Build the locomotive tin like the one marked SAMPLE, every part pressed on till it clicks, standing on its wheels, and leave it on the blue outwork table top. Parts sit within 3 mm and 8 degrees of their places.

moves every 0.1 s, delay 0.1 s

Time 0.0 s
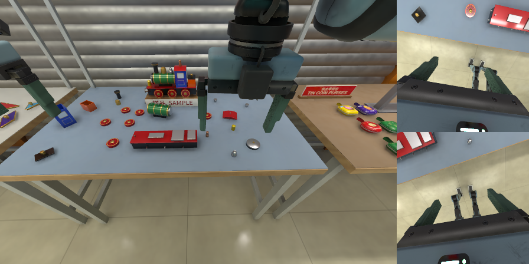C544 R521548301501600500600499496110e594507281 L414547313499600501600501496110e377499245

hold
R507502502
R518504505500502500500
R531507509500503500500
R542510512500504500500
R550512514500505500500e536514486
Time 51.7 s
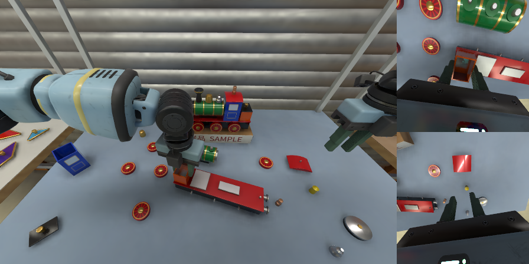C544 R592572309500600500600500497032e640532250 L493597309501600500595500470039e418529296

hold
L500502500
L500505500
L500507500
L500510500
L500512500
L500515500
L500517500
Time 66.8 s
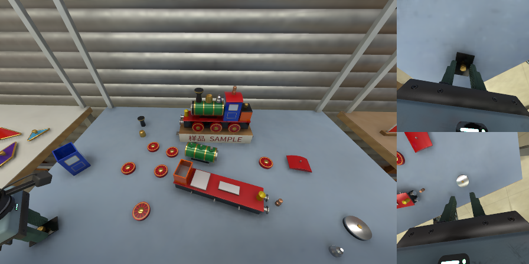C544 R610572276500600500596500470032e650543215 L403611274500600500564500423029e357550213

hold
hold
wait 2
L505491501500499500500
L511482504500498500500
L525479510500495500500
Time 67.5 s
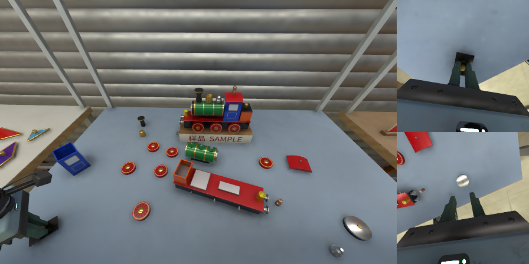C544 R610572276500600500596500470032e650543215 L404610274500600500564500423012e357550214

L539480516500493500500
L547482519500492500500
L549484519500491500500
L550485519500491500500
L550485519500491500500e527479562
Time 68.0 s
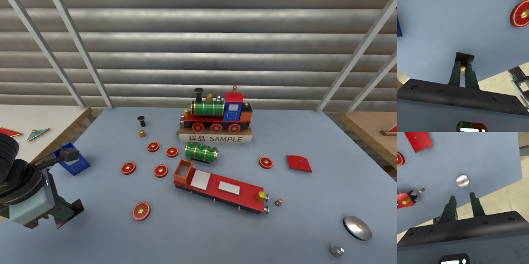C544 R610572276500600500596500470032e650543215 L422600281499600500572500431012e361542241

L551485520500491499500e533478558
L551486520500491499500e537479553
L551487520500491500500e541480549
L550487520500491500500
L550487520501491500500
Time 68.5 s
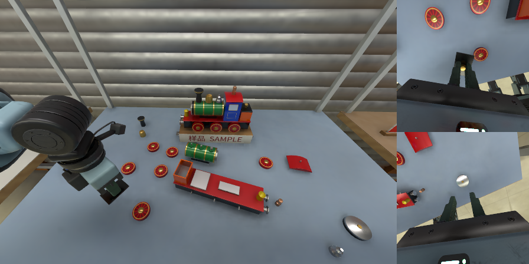C544 R610572277500600500596500470032e650543215 L452592293499600499584500446012e379531272

L550488520501491500500
L551489520500491500500e548488529
L551490520500491499500e549488524
L548493519501492499500e546491519
L542497517501493500500
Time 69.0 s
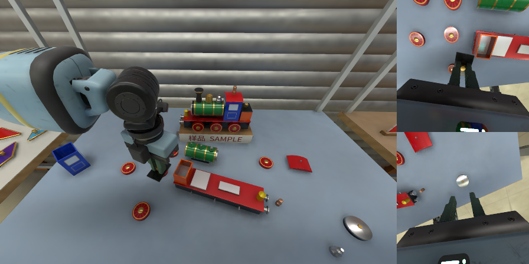C544 R610572276500600500596500470032e650543215 L478585303499600499591500459012e406524290

L527506510501495500500
L511514504
L501511501
L499504501
hold
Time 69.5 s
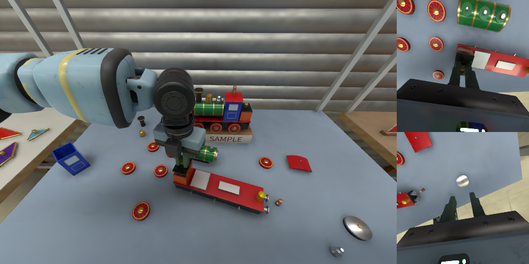C544 R610572276500600500596500470032e650543215 L493588309500600500595500468012e418525295

L500500500
hold
hold
hold
L500501499500500499500
L500502498500499498500
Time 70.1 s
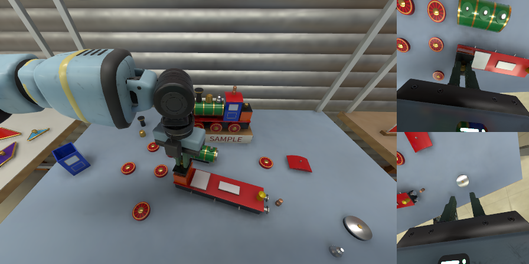C544 R610572276500600500596500470032e650543215 L493588310500600500595500468012e418525295

L500503499
L500504499
L500504499
L500504500
L500503500
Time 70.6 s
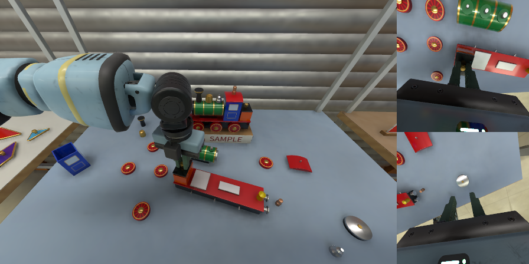C544 R610572276500600500596500470032e650543215 L493589309501600500595499469012e417526295

L500502500
L500502500
hold
hold
hold
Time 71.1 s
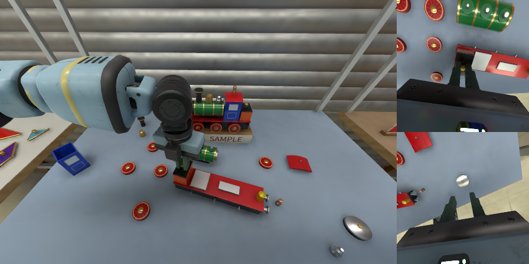C544 R610572276500600500596500470032e650543215 L493591309501600500595499469012e417527295

hold
L500502500
L500505500
L500506500
L500508500
L500511500500500500500
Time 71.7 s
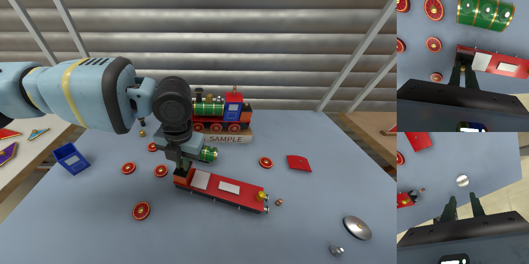C544 R610572277500600500596500470032e650543215 L493591309501600500595499469012e417527296

L500513500
L500515499
L500517499
L500517499
L500516499
L500510499
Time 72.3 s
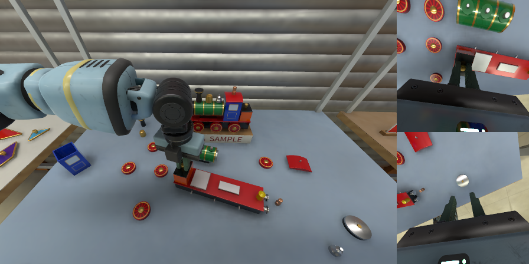C543 R610572277500600500596500470032e650543215 L493592310501600501595499469012e417528296

L500504499
L500500499
L500496499e500496499
Le501495499
L501497500
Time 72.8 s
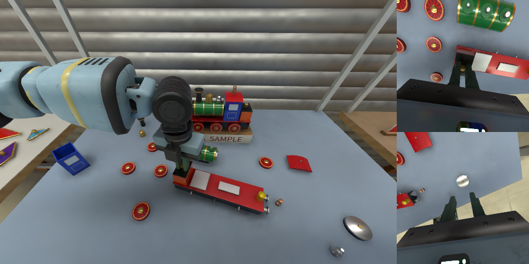C544 R610572276500600500596500470032e650543215 L493591309501600500595499469012e417527295

hold
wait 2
L500501500500500499516
L500503500
hold
hold
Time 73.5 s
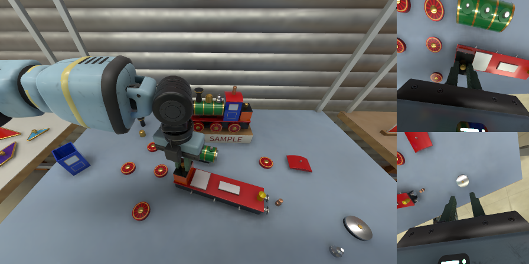C544 R610572276500600500596500470032e650543215 L493591309501600501595499469026e417527295

hold
hold
hold
L497490501500499500540
L491481502500496500540
L474480504500490500536
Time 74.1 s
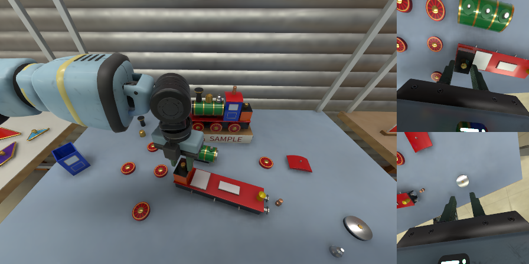C544 R610572276500600500596500470032e650543215 L492588309502600500595499470045e417526295

L456485507500485501500e462493483
L446490509500482500500e456496478
L444491509499481500500e456498475
L444492509499481501500
L443493510500481501500
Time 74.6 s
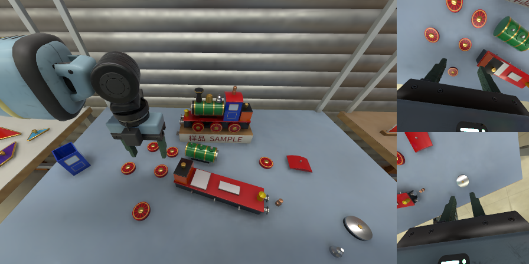C544 R610572276500600500596500470032e650543215 L466581313502600500600498500074e397523285

L443495510500481501500
L444495510500481501500e468504471
L444496510500482500500
L444497509500482501500
L443498510500481501500
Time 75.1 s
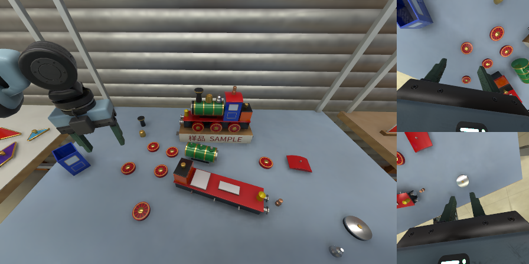C544 R610572276500600500596500470032e650543215 L435579318501600500594499535074e378527270

L444499510500481501500
L443501510500481501500e485505478
L444504510500481501500
L447509509500482500500
L454515507500484500500
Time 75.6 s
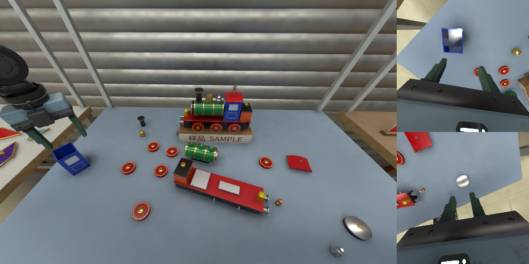C544 R610572276500600500596500470032e650543215 L404580323500600500575500566074e369531257

L471519505500489501500
L489520502500495501500
L499513501
L501505500
hold
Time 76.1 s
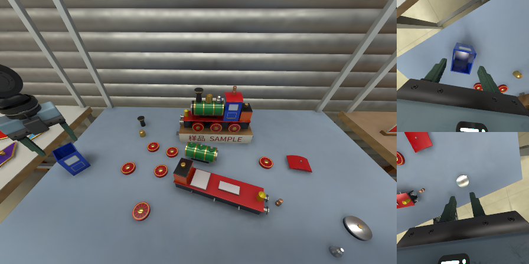C544 R610572276500600500596500470032e650543215 L394588325500600500565500576074e366536254

hold
hold
L501509499500499500500
L502519498
L501522499500499500500
L500518500
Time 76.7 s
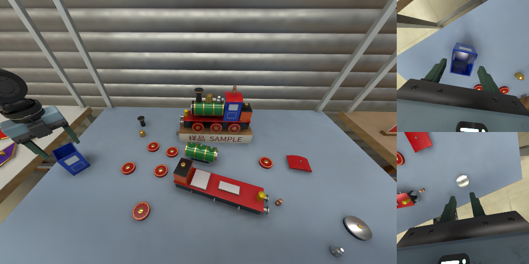C544 R610572276500600500596500470032e650543215 L394592324500600500565500576074e366537253

L500511500
hold
hold
hold
L500500500500500500460
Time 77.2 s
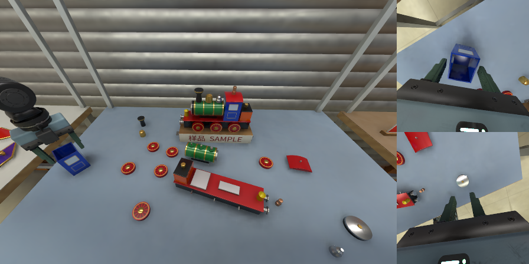C544 R610572276500600500596500470032e650543215 L394597324500600500564500577074e366539254

L500500500500500500460
L500500500500500500460
L500500500500500500490
L500500500500500500490
L500500500500500500490
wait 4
L503488499500502500500e501493500
L509477498500505500500
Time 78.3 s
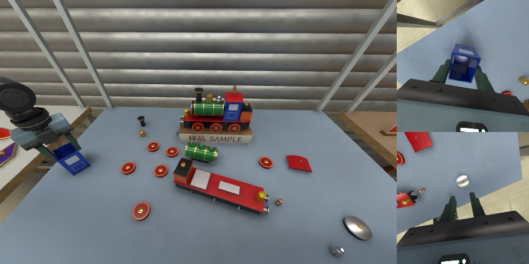C544 R610572276500600500596500470032e650543215 L394597324500600500564500577055e366539254

L526472495500510500500
L542474493500514500500
L551477492500516500500
L555480491499516500500e514483519
L555483490499516500500
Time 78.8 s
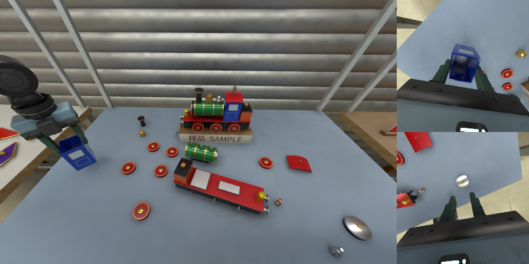C544 R610573276500600500596500470032e650543215 L411584322500600500578500562055e369533258

L556484490500517500500
L557486490500517499500
L556487490500516499500e526486526
L556488490500516499500e530483526
L557489490500517500500e533483526
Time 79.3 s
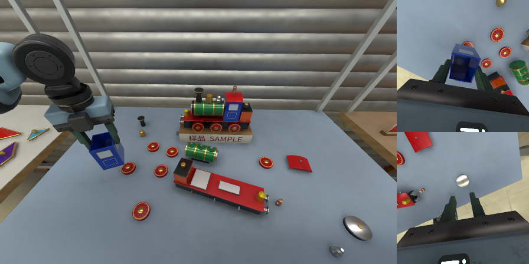C544 R610572276500600500596500470032e650543215 L442575316500600500594500535055e380525271

L558489490500517500500e538485527
L557490490499516500500e539488525
L557492490499517499500e542489523
L558493490500517499500
L558494490501517499500
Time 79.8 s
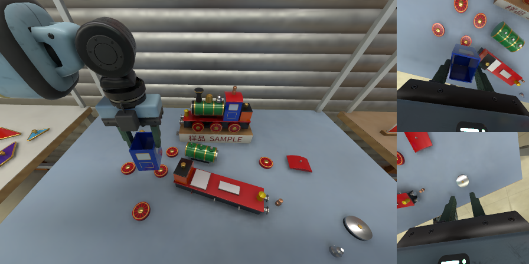C544 R610572276500600500596500470032e650543215 L473570311500600500600500503055e402517285

L557497490500516500500
L555502491500516500500e550497514
L550508491500515500500e546499510
L532518494500510499500
L513526498500505499500
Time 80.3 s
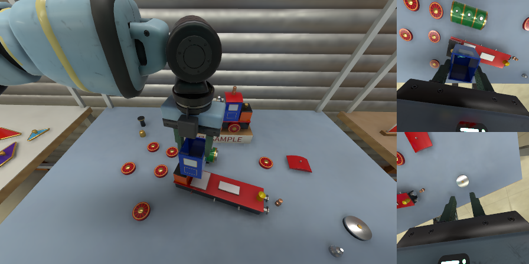C544 R610572276500600500596500470032e650543215 L504570306499600500596501472055e429515294

L502527500
L500523500
L500514500500500500500
hold
hold
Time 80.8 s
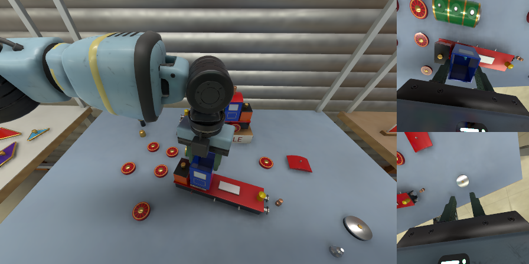C544 R610572276500600500596500470032e650543215 L507582305500600500595500468055e432521297

hold
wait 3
L497501500500499499500
L495502500
L495503500
L498504500
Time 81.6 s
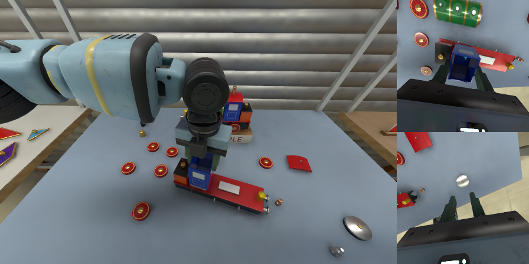C544 R610572276500600500596500470032e650543215 L506582305501600500595499469055e430522297

L499504500
L500504500
L500504500
L500504500
hold
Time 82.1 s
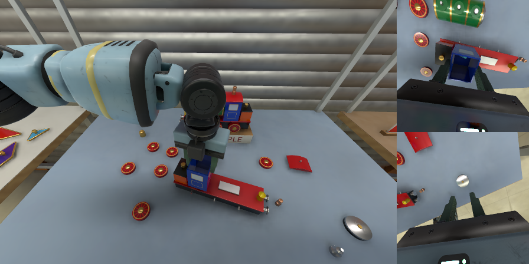C544 R610572276500600500596500470032e650543215 L506584305501600500595499469055e429523297

hold
hold
L500502500
L500505500
L500506500
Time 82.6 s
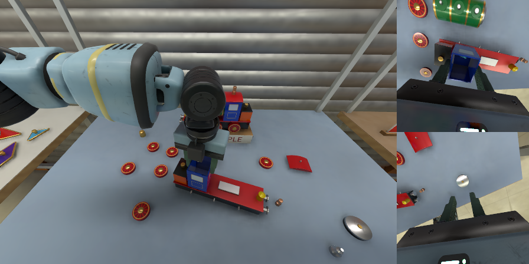C544 R610572276500600500596500470032e650543215 L506585305501600500595499469055e429523297

L500508500e500500500
L500511500
L500513500
L500516500
L500518500
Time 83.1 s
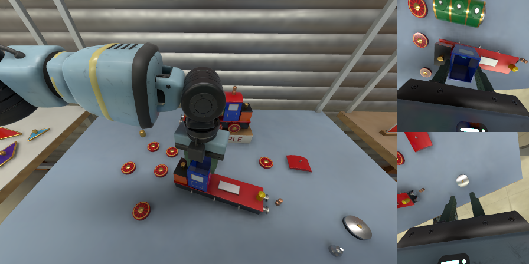C543 R610572277500600500596500470032e650543215 L506586306501600501595499469055e430523297

hold
hold
L500511500
L500505500
L500501500
L500497500
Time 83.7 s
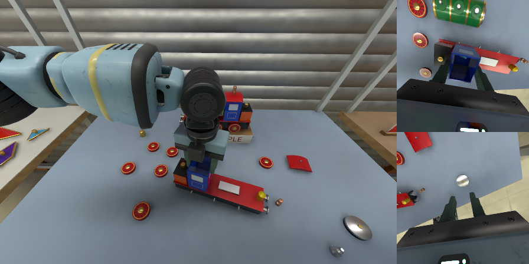C544 R610572276500600500596500470032e650543215 L506586305501600500595499469055e430523297

hold
L501497500500500499500
hold
hold
hold
L500501500500500500511
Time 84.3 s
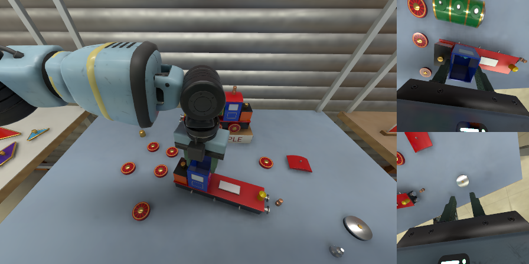C544 R610572276500600500596500470032e650543215 L506585305501600500595499469055e429523297

L500502500
hold
hold
hold
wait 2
L500490500500499500508
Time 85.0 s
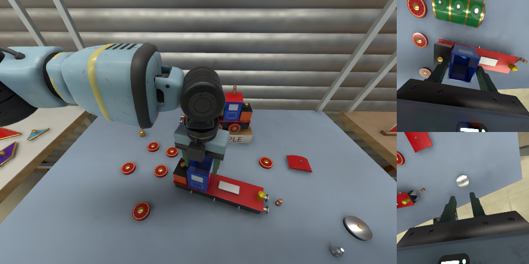C544 R610572276500600500596500470032e650543215 L506585305501600500595499469066e429523297

L500480500500496500500
L500477504499487500500
L500481509499477501500e502487496
L500485516499472501500e506486496
L501490521499471501500
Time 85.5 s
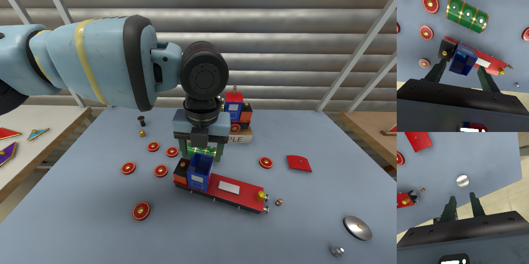C544 R610572276500600500596500470032e650543215 L506576308501600499600499493074e430518296

L501496523499470501500
L501500525499470502500
L501504525499470502500
L502507524499470502500e512501501
L502509523500471501500
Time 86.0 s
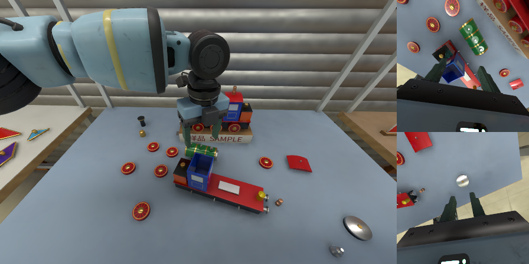C544 R610572276500600500596500470032e650543215 L506575321499600496587502549074e435517296

L501511522500471502500
L500514520500470502500
L501516518500470502500
L501519514500472502500e510507502
L501520509500475502500e510506502
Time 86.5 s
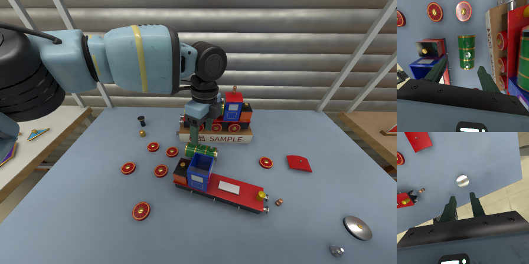C544 R610572276500600500596500470032e650543215 L507583332498600494548506588074e441520297

L500520504500483501500
L500519501500493500500
L499512500500498500500
hold
hold
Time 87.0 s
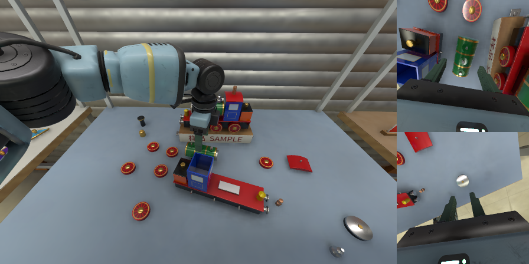C544 R610572276500600500596500470032e650543215 L507591334498600493528507596074e443524298

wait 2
L500510500500499500500
L500521500
L499528500
L500528500
L500526500e503510502
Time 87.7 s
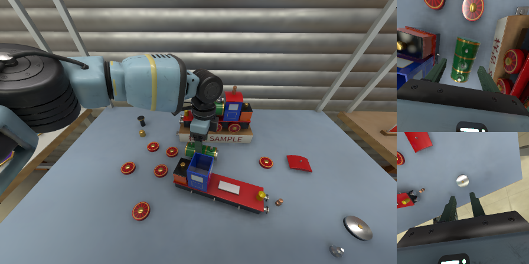C544 R610572276500600500596500470032e650543215 L506599334498600493527507596074e443528299

L500522500
L500512500
hold
hold
L500500500500500500460
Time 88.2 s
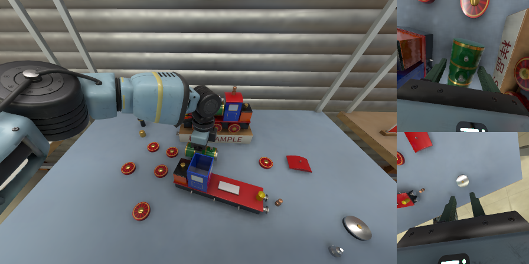C544 R610573277500600500596500470032e650543215 L507608334498600493527507596074e444533300

L500500500500500500460
L500500500500500500460
L500500500500500500490
L500500500500500500490
L500500500500500500490
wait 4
R500511500500500500540 L500489500
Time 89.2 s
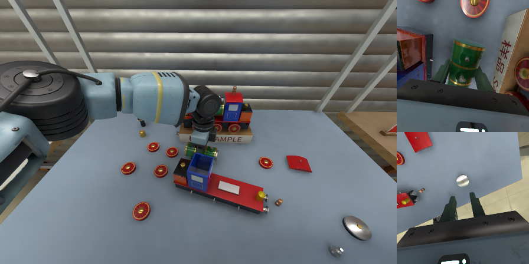C544 R610573277500600500596500470032e650543215 L507608334498600493527507596054e444533300

R499524500500500500540 L500478500
R499537499500500500535 L500470500500499498500
R498546499e500508490 L499466498500497494500
R498550499e500509492 L495460494499495487500e466482496
R499547499e500507495 L491455489497493481500e451483492
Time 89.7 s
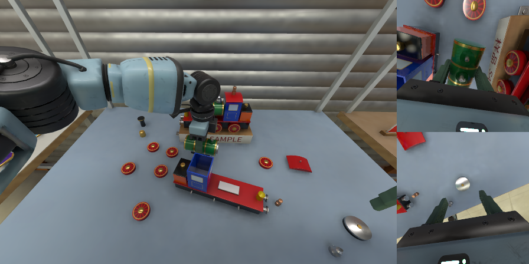C544 R609587276500600500595500470074e650545211 L506596333502600493525506597054e440527299

R499535499 L486452486496492478500e442488488
R499526499 L482454483496492477500e438495484
R500513500 L481458481496492478500e441501481
L481462482495493480500e449504480
L485471486496495485500
